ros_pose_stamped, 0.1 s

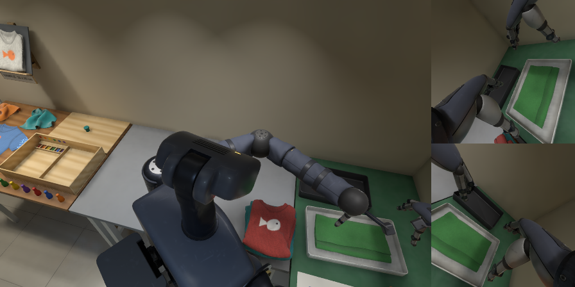R 642 -307 242, 4 2 -100, 74 68 4, 96, tips 15 -12 123, 22 105 125, 4 106 126, -13 107 121, -28 104 102. L 526 -162 243, 2 8 -100, -100 -6 -2, 96, tips 15 12 123, 21 -105 124, 4 -106 126, -13 -107 122, -27 -102 104. Base. Camera -69 -222 1020, 42 55 -72, 79 -62 -2
right_pose: {position: {x: 0.6415, y: -0.3074, z: 0.2420}, orientation: {x: 0.402, y: 0.915, z: 0.017, w: 0.015}}
right_gripper: {position: 0.0960}
right_thumb: {thumb_x: 0.0148, thumb_y: -0.0123, thumb_z: 0.1229}
right_index: {index_x: 0.0216, index_y: 0.1049, index_z: 0.1245}
right_middle: {middle_x: 0.0039, middle_y: 0.1064, middle_z: 0.1255}
right_ring: {ring_x: -0.0130, ring_y: 0.1072, ring_z: 0.1211}
right_little: {little_x: -0.0277, little_y: 0.1040, little_z: 0.1022}
left_pose: {position: {x: 0.5265, y: -0.1618, z: 0.2426}, orientation: {x: -0.727, y: 0.685, z: 0.019, w: 0.034}}
left_gripper: {position: 0.0960}
left_thumb: {thumb_x: 0.0153, thumb_y: 0.0123, thumb_z: 0.1230}
left_index: {index_x: 0.0212, index_y: -0.1050, index_z: 0.1245}
left_middle: {middle_x: 0.0037, middle_y: -0.1063, middle_z: 0.1256}
left_ring: {ring_x: -0.0127, ring_y: -0.1072, ring_z: 0.1218}
left_little: {little_x: -0.0271, little_y: -0.1016, little_z: 0.1037}
base: {forward: 0.0000, left: 0.0000, turn_left: 0.000}

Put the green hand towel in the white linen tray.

right_pose: {position: {x: 0.6408, y: -0.3080, z: 0.2417}, orientation: {x: 0.402, y: 0.915, z: 0.017, w: 0.015}}
right_thumb: {thumb_x: 0.0150, thumb_y: -0.0118, thumb_z: 0.1233}
right_index: {index_x: 0.0216, index_y: 0.1061, index_z: 0.1244}
right_middle: {middle_x: 0.0039, middle_y: 0.1066, middle_z: 0.1255}
right_ring: {ring_x: -0.0129, ring_y: 0.1072, ring_z: 0.1211}
right_little: {little_x: -0.0275, little_y: 0.1037, little_z: 0.1024}
left_pose: {position: {x: 0.5253, y: -0.1615, z: 0.2424}, orientation: {x: -0.727, y: 0.685, z: 0.020, w: 0.034}}
left_thumb: {thumb_x: 0.0156, thumb_y: 0.0118, thumb_z: 0.1233}
left_index: {index_x: 0.0211, index_y: -0.1063, index_z: 0.1243}
left_middle: {middle_x: 0.0037, middle_y: -0.1065, middle_z: 0.1255}
left_ring: {ring_x: -0.0126, ring_y: -0.1071, ring_z: 0.1219}
left_little: {little_x: -0.0278, little_y: -0.1044, little_z: 0.1019}
